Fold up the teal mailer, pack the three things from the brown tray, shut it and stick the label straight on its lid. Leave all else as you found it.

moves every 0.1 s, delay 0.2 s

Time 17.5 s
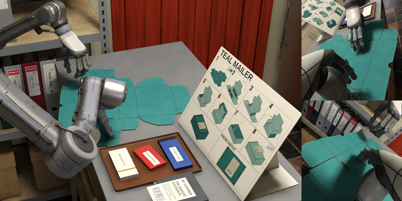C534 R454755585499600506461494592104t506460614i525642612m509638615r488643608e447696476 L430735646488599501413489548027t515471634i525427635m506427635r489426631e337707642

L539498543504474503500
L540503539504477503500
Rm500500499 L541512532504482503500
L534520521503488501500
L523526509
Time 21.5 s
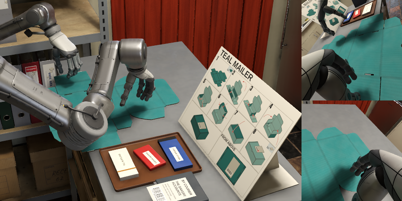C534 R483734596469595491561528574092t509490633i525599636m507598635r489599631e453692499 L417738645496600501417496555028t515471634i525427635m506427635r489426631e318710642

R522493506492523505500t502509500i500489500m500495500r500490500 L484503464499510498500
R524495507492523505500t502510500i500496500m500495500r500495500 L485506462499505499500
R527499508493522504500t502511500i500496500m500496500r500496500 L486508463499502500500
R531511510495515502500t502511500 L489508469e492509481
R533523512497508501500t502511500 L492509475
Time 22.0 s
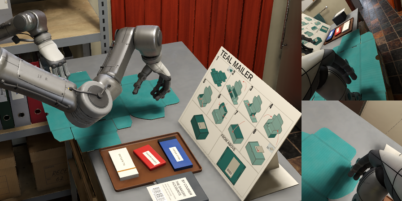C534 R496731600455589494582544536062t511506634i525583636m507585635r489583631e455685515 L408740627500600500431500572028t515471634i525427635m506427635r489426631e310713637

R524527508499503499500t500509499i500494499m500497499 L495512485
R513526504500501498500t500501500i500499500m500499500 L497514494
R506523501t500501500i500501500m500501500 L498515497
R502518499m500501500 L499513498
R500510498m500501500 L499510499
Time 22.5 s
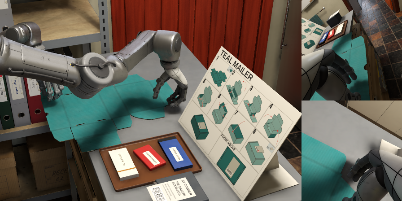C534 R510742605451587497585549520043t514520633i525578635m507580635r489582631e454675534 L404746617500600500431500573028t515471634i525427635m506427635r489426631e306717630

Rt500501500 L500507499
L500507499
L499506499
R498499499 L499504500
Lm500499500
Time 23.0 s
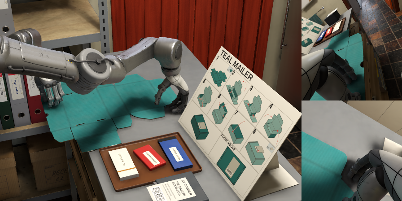C534 R511747605452588497586547520045t514520634i525581636m507581635r489582631e452675537 L404752616500600500431500573027t515471634i525427635m506428635r489426631e304717628

hold
hold
R492498497 Lm500499501
R485498495
R482497493
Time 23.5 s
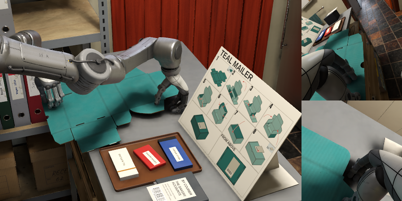C534 R510748605452588497586547520045t514520634i525581636m507581635r489582631e452675537 L404753617500600500431500573028t515471634i525427635m506427635r489426631e304717628

R484497493 L501497499
R490498496 L506485500
L514474502e520499507
L527481504500500498500
L537493506500500498500m500501499
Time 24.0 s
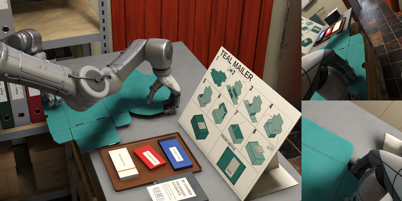C534 R503747603453588497586547520045t514520634i525581636m507581635r489582631e452683527 L405750617500600500431500573028t515471634i525427635m506427636r489426631e306717629

L541498507501500498500
L541499506501500497500
L539500506500500497500
L533502505500500497500e532495500
L522508504e520498497
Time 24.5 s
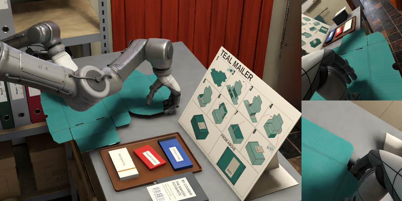C534 R503747603452588497586547520045t514520634i525581636m507581635r489582631e452683527 L427746620504600500431503573028t515471634i525427635m506428635r489426631e328714633

L510514501e509500496
L502516500e503501496
R498497499 L499514499
R495487498 L498511499m500500501
R492476497501500499500i500498500 Lt500501501
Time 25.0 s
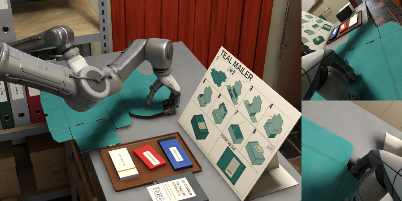C534 R503747603452588497586547520045t514520634i525582636m507581635r489582631e452683527 L436751622506600500431504573027t515471634i525427635m506428635r489426631e333714632

R488468495503499496500e506507476
R483464492505497493500
R477463490506496492500i500496499 Lt500500501i500501500m500501499
R473464489507496492500 Lt500494499i500504499m500502499
R470469487507495491500i500495499 Lt501489498i499507499m500504499
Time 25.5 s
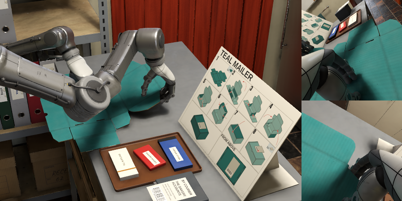C534 R498733601459591500589540524046t514520634i525584636m507581635r489582631e454686516 L436751622505600501431503573027t515471633i525427635m506427636r489426631e334714632

R468474485508494489500i500496500 Lt501489498m500503499
R465479484509493489500 Lt500491498
R463483483510492489500i500496500 Lt499504502i501494501m500496501
R463488480510488489500e487513458 Lt499505502i501492501
R464492477509483490500e488509453 Lt499505503i501491502
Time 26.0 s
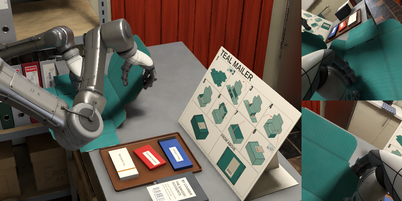C534 R482717594478597512592516537045t514520634i525582635m507581635r489582631e449696498 L436751623505600502431502573019t516468632i524434634m506431634r489426631e333714632

R466497477509481490500i499496500e485509452 Lt499505502
R471500481508484492500e484507458 Lt499504502i500500501
R494501497501497500500e498501493 Li500502500
R520502515494510507500e513494531 Li500502499
R537505526490517512500i500498499e520489551
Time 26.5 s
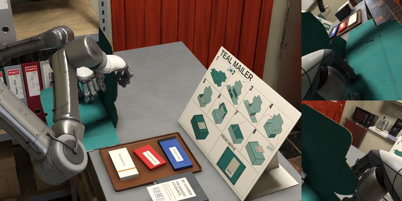C534 R464713583493597525578489561044t514520634i525580636m507581635r489582631e441702475 L436751622505600502431502573029t515472634i525426636m506427635r489426631e334714632

R542509528488519514500i500500499e520484556
R542514525488515514500
R540518520489510513500i500501500
R534520516491507511500i500501500
R527519512493505509500
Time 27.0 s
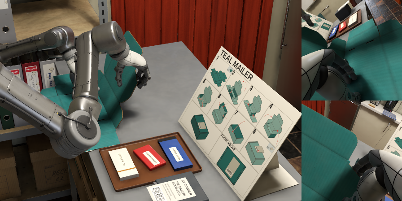C534 R484719595475596511591520536044t514520634i524579635m507581635r489582631e451693501 L436751622505600502431502573027t515471634i525428635m506427635r489426631e334714632

R515512507496503505500i500501500
Lt499504501
hold
hold
Ri500501500
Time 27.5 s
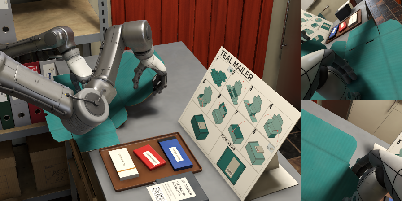C534 R493725599464593504590534528045t514520634i524580635m507581635r489582631e453689510 L436751622505600502431502573028t515471634i525428635m506427635r489426631e334714632

hold
R500501501
R501501502
hold
hold
R500500500 L498495501t499505501i500498501m500499500r500499500
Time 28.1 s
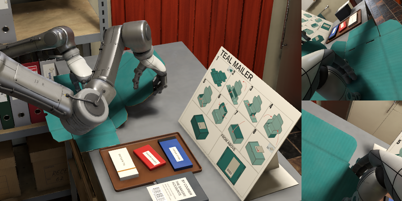C534 R493725599464593504590533528045t514520634i525582635m507581635r489582631e453689510 L436751622505600502431502573028t515471634i525428635m506427635r489426631e334714632

L496480504498498499500t498510500i500495500m500495500r500496500
L491476514497492499500t499509499i500492500m500492500r500492500
L483484524496487500500t499508499i500490500m500490500r500490500
L479492531496484501500t499507499i500489500m500489500r500489500
L479497533496482501500t499508500i500489500m500489500r500489500e481503498
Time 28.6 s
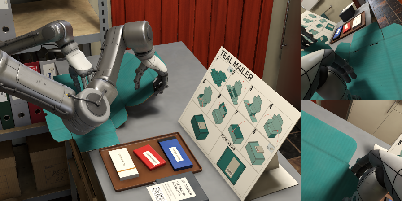C534 R494726600464593504590533528045t514520634i525582635m507581635r489582631e453689510 L435745625505600500427504569040t514479635i525423635m506423635r489422631e332714633

L481499534496482501500t498510500i500489500m500489500r500489500e483504497
L481500534496482502500t498511500i500489500m500489500r500489500e484503498
L481499533496482502500
L481498533497482502500
L480499533497482502500t500501500
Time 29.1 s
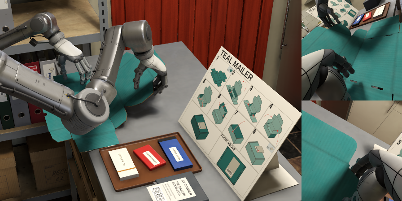C534 R493726599464593504590533528045t514520634i525582635m507581635r489582631e453690510 L424743643504600493409507541070t512492634i525406636m507406636r489405631e320715633

L480501532497483501500
L484510526497486501500
L489519518498490501500
L495520508500495501500
L499515502
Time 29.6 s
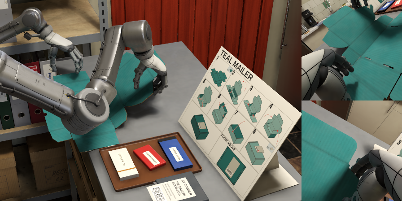C534 R493726599464593504590533528045t514520634i525582635m507581635r489582631e453690510 L414744661505599487401506509078t511496634i525402635m507402635r489401631e312716633

L499512499
R497498498500500499500 L499510498e504502495
R487491494503498496500 L498511498
R476483490506496492500 L498511499499500500500
R470480487507495489500i500499501
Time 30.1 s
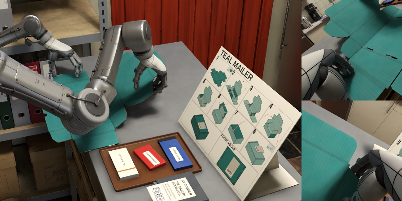C534 R493725599465594504590532528045t514520634i525582635m507581635r489582631e453690509 L413751663505599488400505505079t511497634i525402635m507402635r489401631e312716631

R467481486508494489500 Lt500498500
R464484484509491489500
R465488482509488489500i501498500e489512460
R465492480509485490500 Lm498499501
R466497480509482491500i500497499
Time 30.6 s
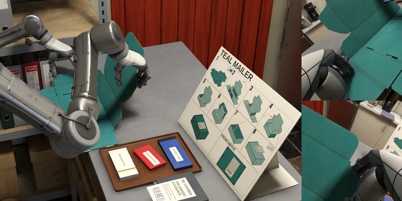C534 R478716592483597515591509541046t514520634i525582636m507581635r489582631e447698493 L413751663504599488400504505079t511497633i525402635m507402635r489401631e312716631

R470501480508477490500 Lt500498501
R475505481506472490500 Lt500497501
R482509484504465490500
R488511487503463490500i500497500 Lm498499502
R494507492502476494500
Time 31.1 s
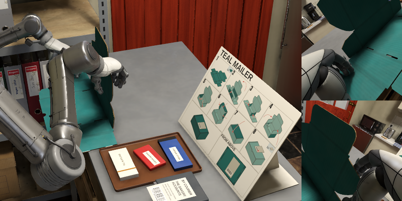C534 R462715582495596526568484572045t514520634i525582635m507581635r489582631e441700468 L413751663504599488400505505079t511497634i525402635m507402635r489401631e313717631

R498502497 Lm497499502
hold
Lt501496501
Lm498499500
hold
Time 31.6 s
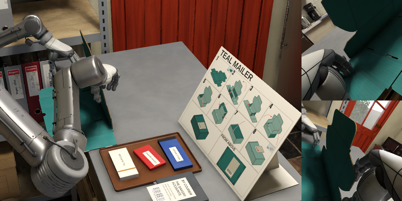C534 R458718578495596527537477590045t514520634i525581635m507581635r489582631e445691456 L414751663504599488400504505079t511497634i525402635m506402636r489401631e313716631

R499499501
R498499501i500499500 Li500502500m500501500
Lt500492500i500504500m500502500
Lt500487500i500507500m501503500
Lt500487500m500504500
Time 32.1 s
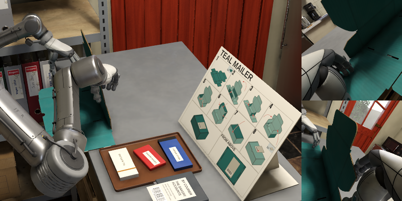C534 R458717578495596527537477590044t514520634i525580635m507581635r489582631e445691455 L414751663504599488400504505079t511497634i525402635m506401635r489401631e313716631

Ri499500500 Lt500489500i500501500
R494503501498491498500 Lt500493500i500497500m500503500
R486508499495476494500 Lt500495500i500496500m500503501
R485511500494467492500 L499510498t500496501i500497500
R490511503493467493500i501500500 Lt500496501i500498500
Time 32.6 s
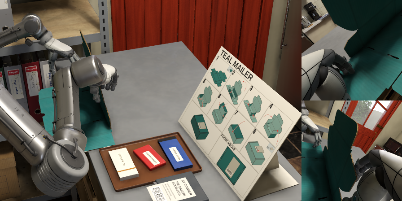C534 R457718578495597525532478592045t514520634i524580635m507581635r489582631e446689455 L413751663504599488400504505077t511496634i525407635m507400634r489401631e313717631

R494512510492474495500 Lt500497501i500498500m499502501
R494515519492484497500i501501500
R493517526491491498500i501501500
R493517528491493497500
R494519530491495497500i501502500 Lt500497500
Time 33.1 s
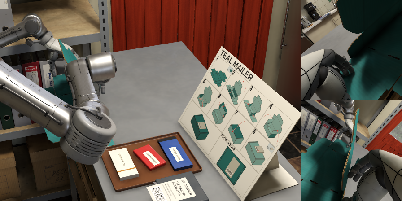C534 R452725581497599510481490598044t514520634i524580635m507581635r489582631e462672465 L414751663504599488400504505079t511498634i525403635m507402635r489401631e313717631

R496523533492498498500
R495523531494499498500
R491520525497500498500 Li500499500
R488517516i501504501e494510520
R487515507i501504501e494509509
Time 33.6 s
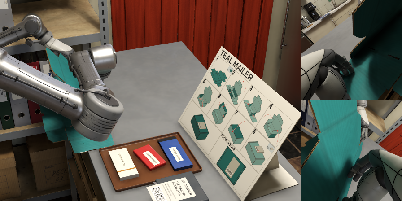C534 R450737596500600494473506596044t514520634i525579635m507581635r489582631e464676489 L414751663503599488400504505079t511498633i525403635m507402635r489401631e313717631

R489514501500500500500i501506501e494510503
R495513499i501505501e495509501
R499509500i501504501
Ri501505501
hold
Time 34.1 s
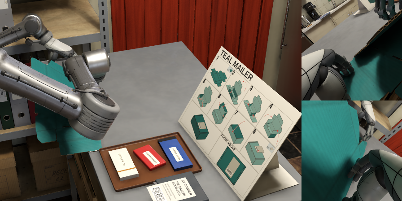C534 R446744601501600494474506596044t514520634i525580635m507581635r489582631e462681494 L413751663503599488400503505080t511498633i525402635m507402635r489401631e313717631

Ri501506501
hold
hold
Ri502507501
hold
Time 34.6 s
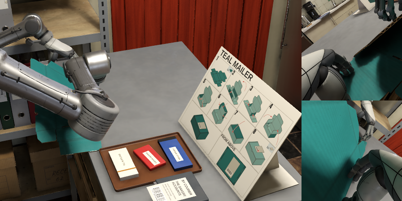C534 R446744601501600494474506596044t514520634i524580635m507581635r489582631e461681494 L413751663502599488400503505080t511498633i525402635m507402635r489401631e313717631

hold
hold
Ri502507501
hold
hold
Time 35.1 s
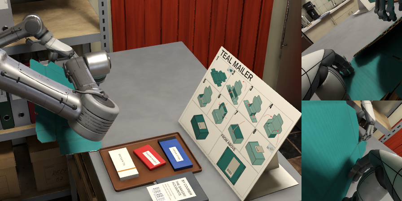C534 R446744601501600494474506596045t514520634i524580635m507581635r489582631e461681494 L413751663503599488400503505080t511499633i525402635m507402635r489401631e313717631

hold
Ri502507501
hold
hold
hold
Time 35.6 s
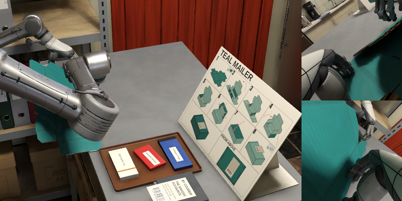C534 R446744601501600494474506596045t514520634i525581635m507581635r489582631e461681494 L413751663503599488400503505080t511499633i525402635m507402635r489401631e313717631

hold
Ri502508501
hold
hold
R494498495499505500500
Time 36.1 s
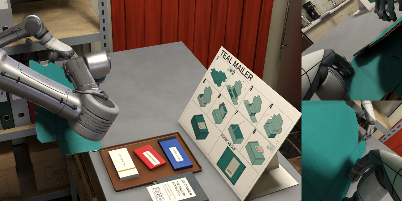C534 R446744601501600494474506596045t514520634i525581635m507581635r489582631e461681494 L413751663503599488400503505080t511499633i525402635m507402635r489401631e313717631

R490494491499509500500
R488492492499507500500
R488492495i501502500
R489499497i501499500
R491505498i501497500
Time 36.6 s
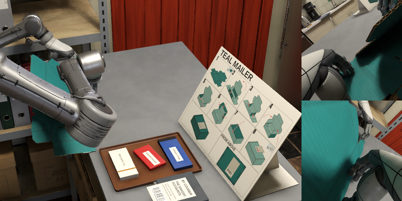C534 R443742598501600493482507598048t514520634i526587636m507581635r489582631e460684491 L413751663503599488400504505081t511499633i525402635m507402635r489401631e313717631

R495509499i500497500
R497511499i500497500
R498511498i501497500
Ri501498500
Ri501498500
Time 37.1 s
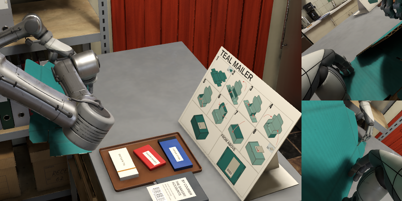C534 R439743598501600494483506598046t514520634i524584636m507581635r489582631e458686490 L413751663503599488400504506081t511499633i525402635m507402635r489401631e313717631

hold
hold
Ri500499500
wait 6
Ri500499500
R500499500
R501494500
R503489500
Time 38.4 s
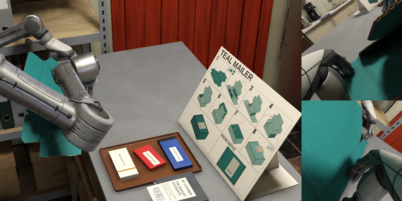C534 R439745598501600493483507598045t514520634i525581636m507581635r489582631e458687490 L413751663503599488400504505081t510499633i525402635m507402635r489401631e313717631

R506487498
R509487494
R508486487501500500500
R505484481503500500500
R502481476504500501500i500501499
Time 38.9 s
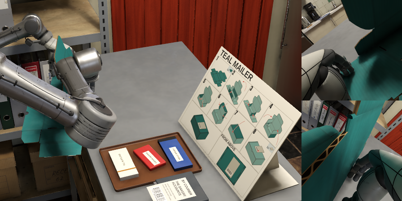C534 R442740596501600493483507598045t514520634i525580636m507581635r489582631e460683489 L413751663503599488400504505081t510499633i525402635m507403635r489401631e313717631

R500479473505500502500
R500480473507502502500i500501500
R502481473508506502500
R503482473509509503500
R504481475510514503500
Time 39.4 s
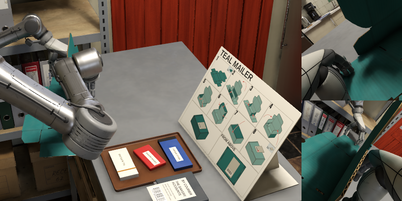C534 R443729583499600503484497599045t514520634i525581635m507581635r489582631e461678471 L413751663504599488400504505081t510499633i525402635m507403635r489401631e312717631

R503483482510525505500
R503486490510537507500
R506486500507545509500
R511486508503548511500
R517488514499547512500
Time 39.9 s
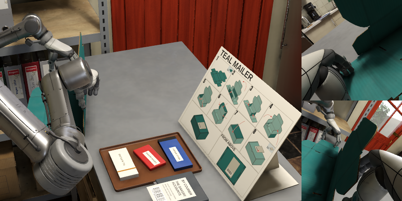C534 R445719572496597524533479592045t514520634i525581635m507581635r489582631e439695453 L413751663503599488400504505081t510499633i525402635m507403635r489401631e313717631

R521490518497543513500
R525494519494531511500
R525499516493519509500
R516500509495510505500
hold
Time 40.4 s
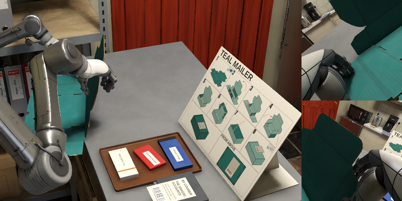C534 R455713579493597524587494549045t514520634i525581635m507581635r489582631e432709477 L413751663503599488400504505081t510499633i525402635m507402635r489401631e313717631

R500499501
hold
hold
hold
R500501501
